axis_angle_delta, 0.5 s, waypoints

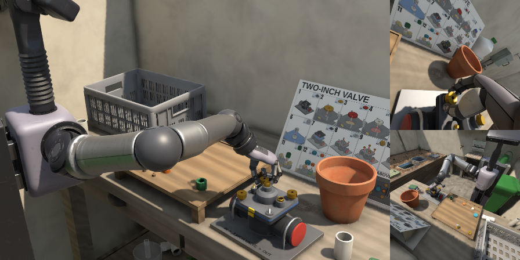R 516 -319 121, 0 0 -100, 85 -53 0, 21, tips 12 22 105, 21 56 106, 5 56 106, -8 34 55. Base. Camera -179 -1133 768, 47 78 -42, 85 -53 -4

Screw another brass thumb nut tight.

position: 0.0 0.0 -0.1; rotation: -0.01 0.00 -1.00 66.8; gripper: 0.4; thumb: 0.3 1.6 -0.4; index: -0.2 -0.9 -0.3; middle: 0.0 -0.7 -0.3; ring: 0.0 0.0 -0.5
base: 0.0 0.0 0.0
